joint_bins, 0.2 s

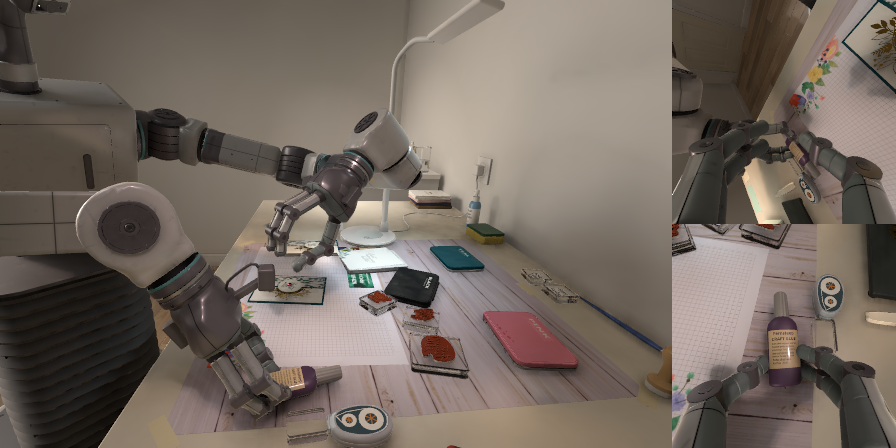R joints 106 14 -94 84 75 -55 106, 760 98 26, 33 39 -86, 83 -55 7, 29, tips 0 -24 145, 12 21 146, -12 24 146. L joints 88 47 -57 71 -63 90 103, 680 198 138, -11 -73 -68, 9 67 -74, 32, tips 0 25 145, 12 -24 146, -12 -24 146. Torso joints 100. Camera 1021 -83 328, -63 71 -31, 74 67 2

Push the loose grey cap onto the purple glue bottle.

127 128 128 128 127 129 128 28 128 128 128 128 128 128 128 128 128 128 128 128 128 128 128 128 66 128 128 128 128 128 128 128 128 128 128
